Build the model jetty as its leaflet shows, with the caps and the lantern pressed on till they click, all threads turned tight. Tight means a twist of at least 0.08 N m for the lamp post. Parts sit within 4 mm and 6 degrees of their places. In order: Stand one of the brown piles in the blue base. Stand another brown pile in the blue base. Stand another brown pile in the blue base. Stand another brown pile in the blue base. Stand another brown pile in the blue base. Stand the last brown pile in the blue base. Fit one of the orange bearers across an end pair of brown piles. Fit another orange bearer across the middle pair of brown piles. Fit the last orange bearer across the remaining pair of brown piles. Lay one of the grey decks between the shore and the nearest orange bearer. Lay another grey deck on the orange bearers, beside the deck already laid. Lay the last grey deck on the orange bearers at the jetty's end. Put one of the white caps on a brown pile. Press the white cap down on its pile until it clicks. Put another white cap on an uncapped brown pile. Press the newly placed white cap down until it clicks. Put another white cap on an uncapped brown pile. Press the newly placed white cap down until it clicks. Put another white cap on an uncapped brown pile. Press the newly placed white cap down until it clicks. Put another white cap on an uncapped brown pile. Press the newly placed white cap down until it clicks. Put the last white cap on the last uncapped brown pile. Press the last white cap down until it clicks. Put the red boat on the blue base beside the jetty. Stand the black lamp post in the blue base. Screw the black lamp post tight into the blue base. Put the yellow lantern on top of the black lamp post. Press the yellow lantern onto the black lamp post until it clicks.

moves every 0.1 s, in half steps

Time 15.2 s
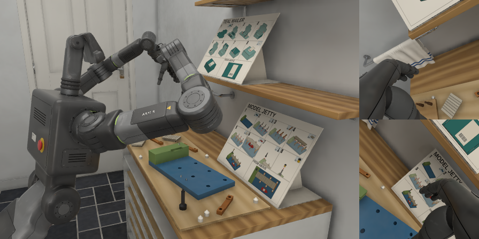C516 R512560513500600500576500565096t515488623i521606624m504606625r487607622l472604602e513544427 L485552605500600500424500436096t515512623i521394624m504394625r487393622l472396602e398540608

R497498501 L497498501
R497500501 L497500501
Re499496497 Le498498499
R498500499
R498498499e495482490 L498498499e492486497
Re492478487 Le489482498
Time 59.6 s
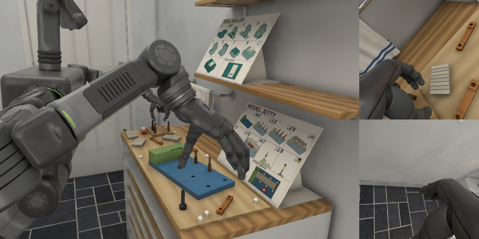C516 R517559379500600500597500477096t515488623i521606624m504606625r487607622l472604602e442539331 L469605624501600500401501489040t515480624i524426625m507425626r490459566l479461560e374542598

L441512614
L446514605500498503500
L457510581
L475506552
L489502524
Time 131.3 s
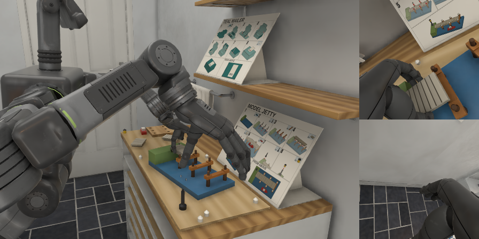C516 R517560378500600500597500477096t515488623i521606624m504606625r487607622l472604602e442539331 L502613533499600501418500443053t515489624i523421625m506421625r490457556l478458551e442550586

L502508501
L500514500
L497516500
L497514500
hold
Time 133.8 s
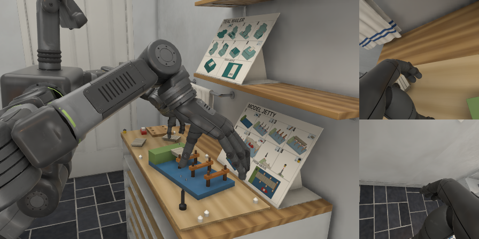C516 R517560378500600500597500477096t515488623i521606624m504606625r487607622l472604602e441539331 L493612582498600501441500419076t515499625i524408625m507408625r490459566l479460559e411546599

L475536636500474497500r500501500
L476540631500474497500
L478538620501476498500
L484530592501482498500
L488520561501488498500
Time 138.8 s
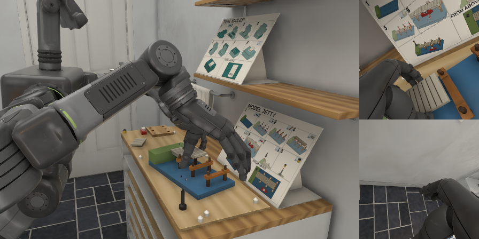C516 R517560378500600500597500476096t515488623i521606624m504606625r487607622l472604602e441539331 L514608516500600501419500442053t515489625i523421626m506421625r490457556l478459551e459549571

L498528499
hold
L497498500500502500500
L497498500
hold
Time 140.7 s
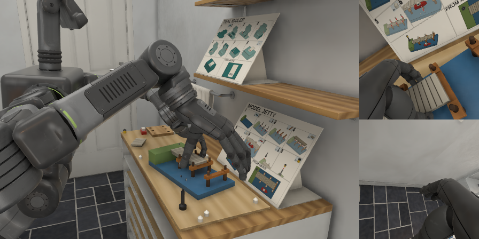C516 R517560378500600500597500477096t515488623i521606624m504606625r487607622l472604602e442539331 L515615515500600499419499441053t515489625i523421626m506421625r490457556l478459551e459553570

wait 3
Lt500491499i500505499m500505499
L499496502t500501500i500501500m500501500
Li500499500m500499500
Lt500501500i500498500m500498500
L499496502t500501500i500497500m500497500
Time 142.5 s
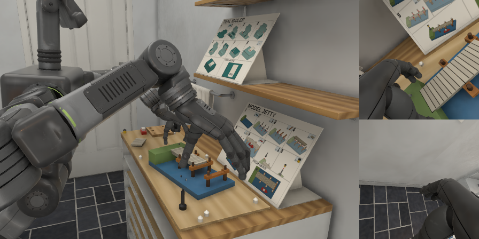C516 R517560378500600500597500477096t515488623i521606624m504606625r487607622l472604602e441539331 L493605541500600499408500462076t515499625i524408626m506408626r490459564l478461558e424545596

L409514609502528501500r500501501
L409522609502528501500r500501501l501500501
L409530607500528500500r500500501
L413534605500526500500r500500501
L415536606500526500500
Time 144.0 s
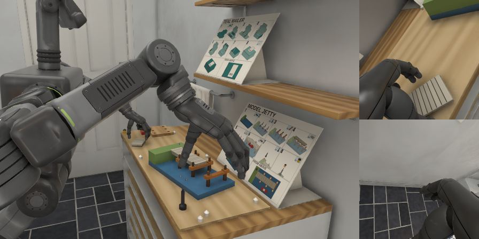C516 R517559378500600500597500477096t515488623i521606624m504606625r487607622l472604602e441539331 L445623598500600500401500513076t515499625i524408626m506408626r490460566l479461560e355537590

hold
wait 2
L504500498
L505500497
hold
hold
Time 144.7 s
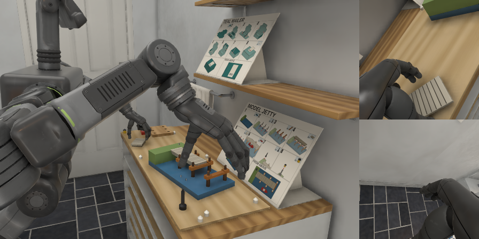C516 R517559378500600500597500477096t515488623i521606624m504606625r487607622l472604602e441539331 L445623598500600500401500513076t515499625i524408626m506408626r490460566l479461560e356537590

hold
L502516501502500501500t500498500i500502500m500503500
L502532501t500496500i500504500m500505500
L503534500
L503522500t500496500i500504500m500505500
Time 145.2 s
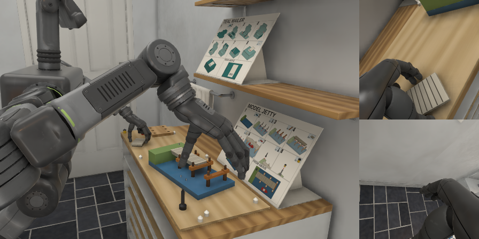C516 R517559379500600500597500477096t515488623i521606624m504606625r487607622l472604602e441539331 L445628598500600500401500513069t515495625i524411626m506413626r490460566l479461560e358537591

L501510498t500496500i500504500m500505500
Lt500496500i500504500m500505500
Lt500496500i500504500m500505500
L502498501t500496500i500504500m500505500
Lt500496500i500504500m500505500
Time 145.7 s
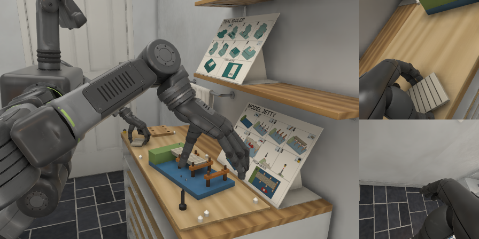C516 R517559378500600500597500477096t515488623i521606624m504606625r487607622l472604602e441539331 L445629598500600500401500513057t516491625i524417626m506419626r490460566l479461560e359538591

Lt500501500i500505500m500501500
Li500505500
Li500505500
Lt500496500i500501500m500502499
L501496498t500488499i500503499m500505498r500500498l500500498
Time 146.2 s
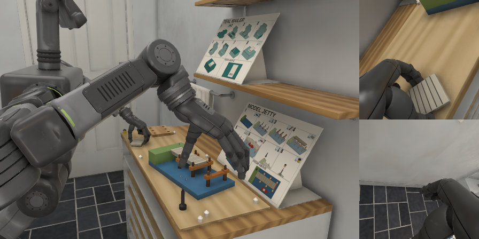C516 R517559378500600500597500477096t515488623i521606624m504606625r487607622l472604602e441539331 L445629598500600500401500513057t515492625i524422626m506420626r490460566l479461560e359538591

L502482497t501481498i499506499m500508498r500500497
L509466492t501481498i499508499m500509498l500500497
L530456465500494500500t501482498i499510499m500510498r500500497e503488500
L555454433499486502500m500511498r500500497l501499498e518494509
L573454410499482502500l501499498e535512517
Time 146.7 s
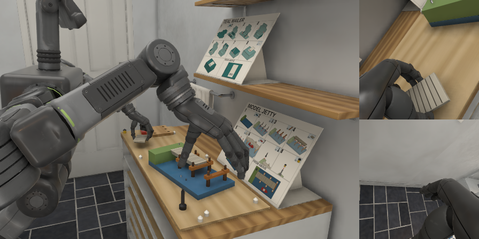C516 R517559378500600500597500477096t515488623i521606624m504606625r487607622l472604602e442539331 L452620589499600500400499508053t516489624i524421625m507422625r490460561l479460556e359536592

L581452403500480500500r500500497l501499498e548524523
L583454400500478500500e566532529
L587452398500476500500t501481498m499509498r500499497l500500498
L586456400501476498500
L586460397500478500500r499499498l500500498
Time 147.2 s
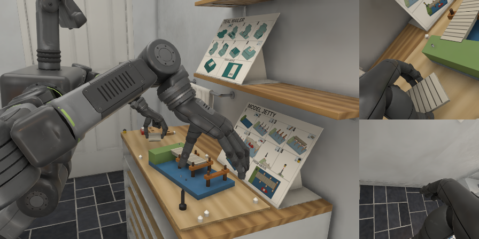C516 R517559378500600500597500477096t515488623i521606624m504606625r487607622l472604602e441539331 L472609565499600501401499489053t516490624i524422625m506422625r491459558l479460553e378542598

L587466395500478500500
L587476395500476500500
L587480392498476499500r500499499l500499499
L588482391498476499500e683512460
L587486392500478500500
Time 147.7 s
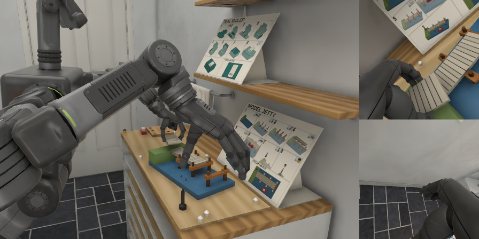C516 R517560378500600500597500476096t515488623i521606624m504606625r487607622l472604602e441539331 L494604539499600500405499470053t516490624i524422625m506422625r490458557l478459552e419547597

L587488393500478500500r500499499
L585494391500478500500
L584498393500478500500e637510393
L586504390500476500500e627498383
L584508393501478498500e608496379
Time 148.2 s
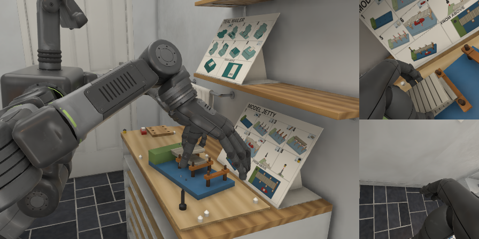C516 R517560378500600500597500477096t515488623i521606624m504606625r487607622l472604602e441539331 L515603512499600500412499452053t516489624i524422625m506422625r490457556l478458551e456549574

L579520399501480498500e588508378
L571530409500482497500e567520385
L546538442498488499500
L521540473498494499500
L502526497
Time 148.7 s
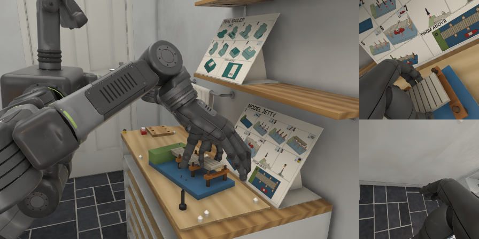C516 R517560378500600500597500477096t515488623i521606624m504606625r487607622l472604602e442539331 L528612496499600500418499442053t516489624i524422625m506422625r490457556l478458551e470553551

L497512500
hold
L499498502
hold
hold
hold
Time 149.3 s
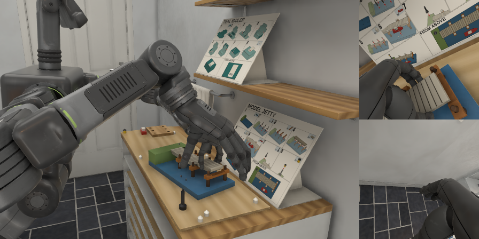C516 R517560378500600500597500477096t515488623i521606624m504606625r487607622l472604602e442539331 L528613496499600500418499442053t516489624i524422625m506422625r490457556l478458551e470554551

L495496503
Lt500481498
hold
hold
L499498502502500501500
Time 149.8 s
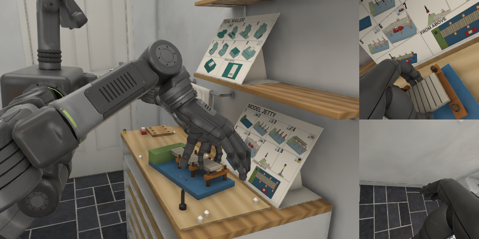C516 R517560378500600500597500477096t515488623i521606624m504606625r487607622l472604602e442539331 L528612496499600500418499442053t515489624i524422625m506422625r490457556l478458551e470554552

L500500500
L500506500502502501500
L499512502
L498514503
L498512503
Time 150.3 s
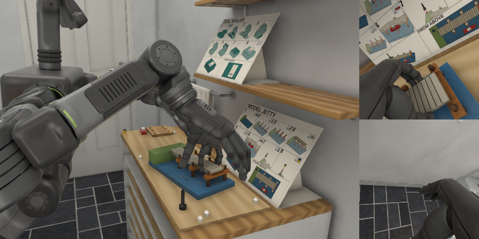C516 R517560378500600500597500477096t515488623i521606624m504606625r487607622l472604602e442539331 L528615496498600501418499443053t515489624i524422625m506422625r490457556l478458551e470555551

hold
hold
L497498500
hold
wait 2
Lt500486499i499507499m500507499
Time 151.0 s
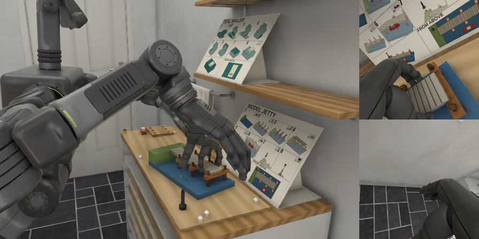C516 R517560378500600500597500477096t515488623i521606624m504606625r487607622l472604602e442539331 L528616496498600501418499443053t515490624i524422625m506422625r490457556l478458551e470556551

L499496502t500495500i500502500m500502500
Lt500501500i500499500m500499500
Lt500501500m500499500
L499494502t500502500i500498500m500498500
L499490502t500502500i500498500m500498500
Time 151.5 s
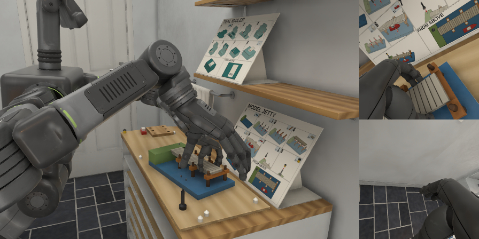C516 R517560378500600500597500477096t515488623i521606624m504606625r487607622l472604602e442539331 L528616496498600501418499443057t515492624i524420625m506420625r490457556l478458551e470556551

L496478502t500505500i500493500m500493500r500501501l500501501
L495464509500498500500t500506500i500491500m500491500r500503503l500502504
L488454541500490500500t500503500r500502506l500501503e490472533
L478454580500482500500l501502504e474470559
L470470613498476499500r500500503l501501505e458480579
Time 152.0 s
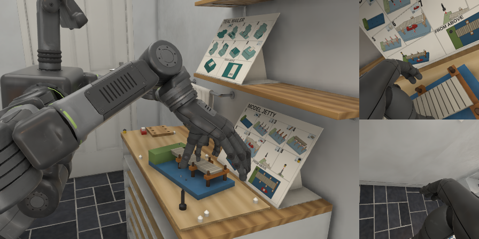C516 R517560378500600500597500477096t515488623i521606624m504606625r487607622l472604602e442539331 L525607506499600501423499437071t515497624i524411625m506411625r490460562l478461556e468551557

L465486630498474499500r500500502e445492587
L464500634500472500500r500500502e440498583
L464502634500472500500r500500502e437496578
L465504633500472500500r500500502
L465506633500472500500r500500502
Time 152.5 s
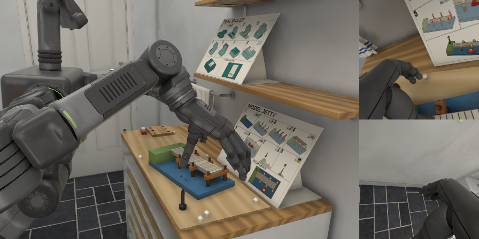C516 R517560378500600500597500477096t515488623i521606624m504606625r487607622l472604602e442539331 L517607539499600500439499420071t515497624i524410625m506410625r490460564l479461559e453550577

L464508634502470501500
L463510636500470500500e428494553
L464512634500472500500r500500501
L464512637500472500500
L465514633500472500500
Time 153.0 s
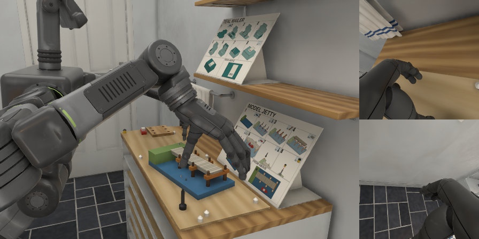C516 R517560378500600500597500477096t515488623i521606624m504606625r487607622l472604602e441539331 L508610572499600499461499408071t515497624i524410625m506410625r490460566l479461559e434550591

L465516633501472498500e439496529
L465518633501472498500
L464518634501472498500
L465520630500472500500
L465522633502472501500
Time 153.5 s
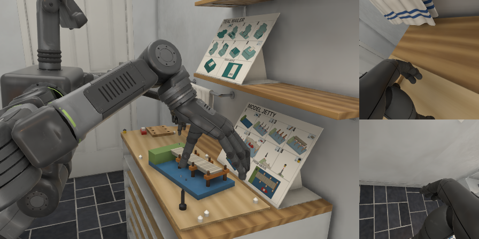C516 R517560378500600500597500477096t515488623i521606624m504606625r487607622l472604602e441539331 L500615605500600499484499401071t515497624i524410625m506410625r490460566l479461559e421550596

L467522629503472500500e479500507
L465522630501472498500e486500505
L466522625501472498500e496504502
L467520617501474498500e501508498
L478518587500482500500
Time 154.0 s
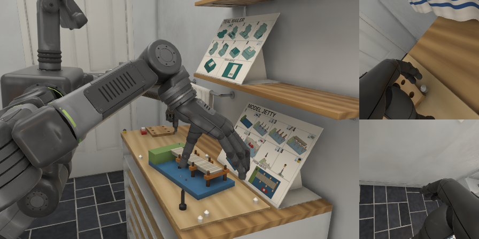C516 R517560379500600500597500477096t515488623i521606624m504606625r487607622l472604602e441539331 L492621635500600499507499400071t515497624i524410625m506410625r490460566l479461559e418551597

L486510557500488500500
L492504527
L497500508503498500500
hold
hold
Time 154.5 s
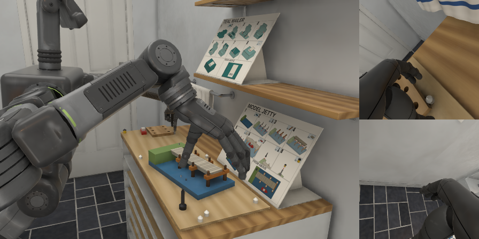C516 R517560379500600500597500477096t515488623i521606624m504606625r487607622l472604602e441539331 L490622641500600500511500401071t515497624i524410625m506410625r490460566l479461559e419552597

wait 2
L501498498
L502498497
hold
L500498497
hold
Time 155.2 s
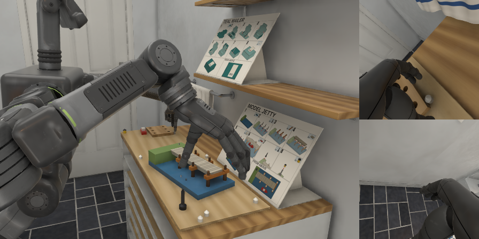C516 R517560379500600500597500477096t515488623i521606624m504606625r487607622l472604602e441539331 L491622640500600500511500401071t515497624i524410625m506410625r490460566l479461559e419552597

hold
Lt500498500i500502500m500502500
L500500500t500495500i500505500m500505500
L500502500
L501502498t500496500i500505500m500505500
Lt500496500i500505500m500505500
L500500497t500496500i500505500m500505500
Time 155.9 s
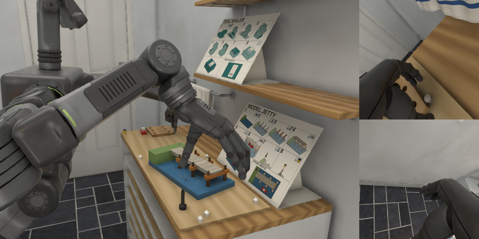C516 R517560379500600500597500477096t515488623i521606624m504606625r487607622l472604602e441539331 L491623640500600500511500401061t515492624i524416625m506416625r490460566l479461559e419552596

L498500499t500496500i500505500m500505500
Lt500496500i500505500m500505500
Lt500496500i500505500m500505500
L500500500t500496500i500505500m500505500
L500510500t500496500i500505500m500505500
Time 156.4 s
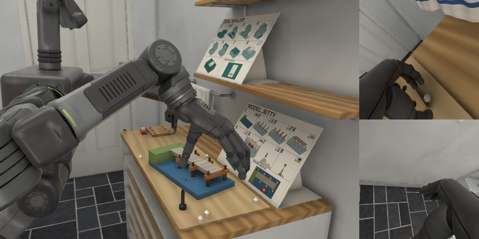C516 R517560379500600500597500477096t515488623i521606624m504606625r487607622l472604602e441539331 L491623640500600500511500401046t515485624i524424626m506424625r490460566l479461559e419552596

L501522498t500496500i500505500m500505500
L498530499t500496500i500505500m500505500
L498528499t500495500i500505500m500505500
L498516499t500495500i500505500m500505500
Lt500495500i500505500m500505500
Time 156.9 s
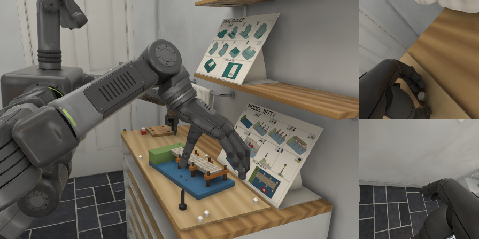C516 R517560379500600500597500477096t515488623i521606624m504606625r487607622l472604602e441539331 L491629640500600500511500401034t515480625i524431626m506431625r490460566l479461559e421555596

Lt500495500i500505500m500505500
L500498500t500495500i500506500m500505500
Lt500495500i500506500m500505500
Lt500495500i500506500m500506500
Lt500495500i500506500m500506500
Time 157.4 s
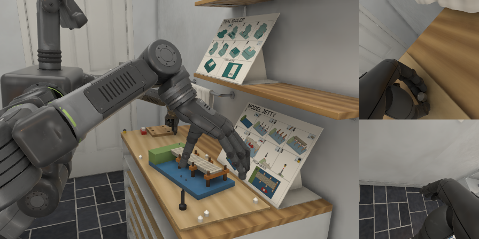C516 R517560379500600500597500477096t515488623i521606624m504606625r487607622l472604602e441539331 L491629640500600500511500401019t515473625i524440626m506438626r490460566l479461559e421555596

Lt500495500i500506500m500506500
Lt500495500i500506500m500506500
Li500506500m500507499
Lt500495499i499503499m500504498
Lt500489496i499504497m500506496r500500498l500499498
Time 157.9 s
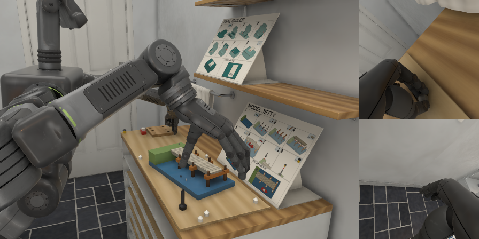C516 R517560379500600500597500477096t515488623i521606624m504606625r487607622l472604602e441539331 L491629640500600500511500401009t515469625i524447627m506443627r490460566l479461559e421555596

Lt501483494i498506496m499508495r500500497l501500497
L498496499t502483494
L500482497t502487496i499505498r500500497l501500498
L500464490500502500500t501490497i499504498m500507496r500500497l500500498
L509450459500516500500t501491497l500500498
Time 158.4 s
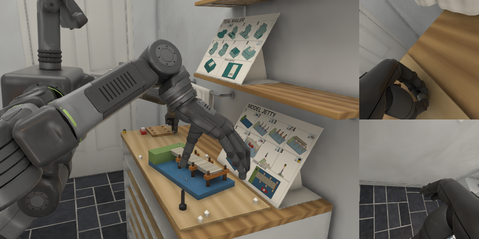C516 R517560379500600500597500477096t515488623i521606624m504606625r487607622l472604602e441539331 L491627639500600500510500401006t516466624i524447625m505443626r490460562l479461556e420554596

L516444424500532500500m500507497r500500497l500500498
L523450393500544500500t500490497m500506497r500500497l500499498e466474511
L525458380500548500500t500488496m500507497l500499498e475476509
L529466373500552500500t501487496i498506498r500499498l500499498
L530470371499552502500t501485495m500508496
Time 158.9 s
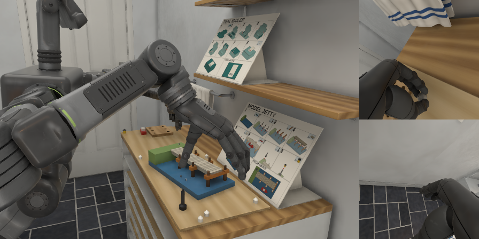C516 R517560378500600500597500477096t515488623i521606624m504606625r487607622l472604602e442539331 L496616618500600501480501402007t516467624i524447625m506443625r491460558l479460553e414548598

L529468373499552502500r499499499l500499499
L529468373497552500500r499499499l500499499
L529472373498552499500
L530474371498554499500e525492494
L529476373500554500500t500491497i499504498m499507497r500499499e536492490
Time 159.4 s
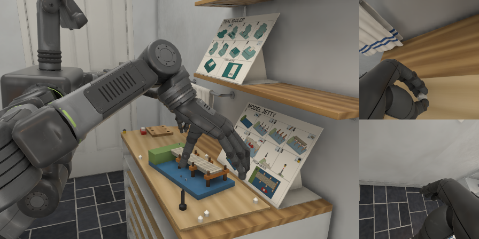C516 R517560378500600500597500477096t515488623i521606624m504606625r487607622l472604602e442539331 L503609586500600500439500421007t516466624i523447625m506443625r490459557l478459551e417548598

L530478374499554502500t500490497i499505498e543494488
L529484373499552502500r500498499e547496486
L530486371498552499500i499504499
L528486370498554499500m500506497
L529490373500554500500
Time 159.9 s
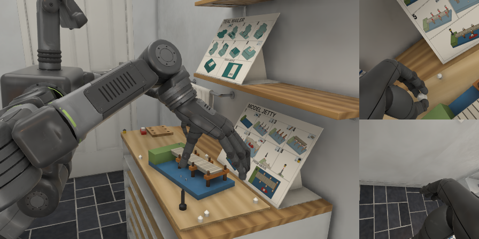C516 R517560378500600500597500477096t515488623i521606624m504606625r487607622l472604602e441539331 L511604551500600500408500460007t515467624i523446625m506443625r490457556l478459551e429547593

L526494379500550500500
L524502392500544500500e559502467
L515516428497530500500e538504477
L506526469
L500522497498502499500t501489497i499505498m500507497
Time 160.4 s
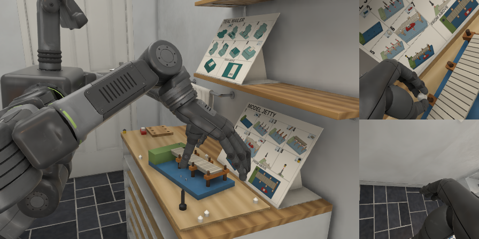C516 R517560378500600500597500477096t515488623i521606624m504606625r487607622l472604602e442539331 L516607529499600500400499490007t515467624i523446625m506443625r490457556l478459551e441549587

Lt500490497m500506497
hold
L499498502500500500500
hold
hold
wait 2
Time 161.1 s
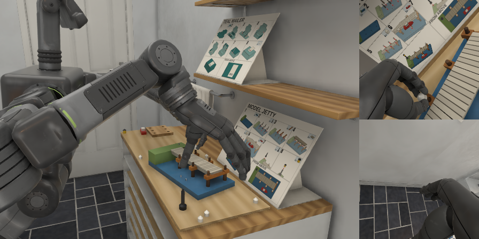C516 R517560378500600500597500477096t515488623i521606624m504606625r487607622l472604602e441539331 L516608529500600500400500490007t515467624i523447625m506443625r490457556l478459551e441549587

L498498503
hold
L498498503
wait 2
L500500500
L500502497
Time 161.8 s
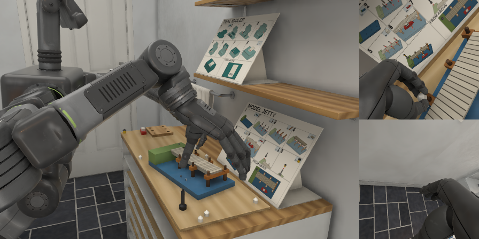C516 R517560378500600500597500477096t515488623i521606624m504606625r487607622l472604602e441539331 L516608529500600500400500490007t515467624i523447625m506443625r490457556l478459551e440549587

L500504497
L500506500
L499508502
L499510502
L499512502
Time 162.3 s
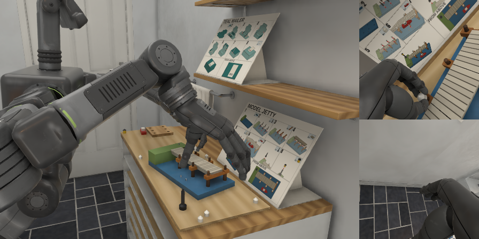C516 R517560378500600500597500477096t515488623i521606624m504606625r487607622l472604602e441539331 L516610529500600500400500490007t515467624i523447625m506443625r490457556l478459551e441550587

L499510502
L497506500
L499500502501500498500
hold
L499500502
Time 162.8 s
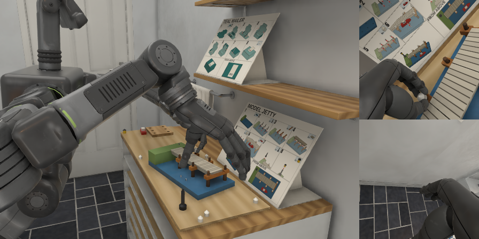C516 R517560378500600500597500477096t515488623i521606624m504606625r487607622l472604602e441539331 L516611529500600501400500490007t515467624i523447625m506443625r490457556l478459551e441551587

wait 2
L499498502t501495499i500502499m500503499
Lt500501500i500500501m500501500
L499496502i500499500m500499500
Lt500502500i500498500m500498500
Li500497499m500497499
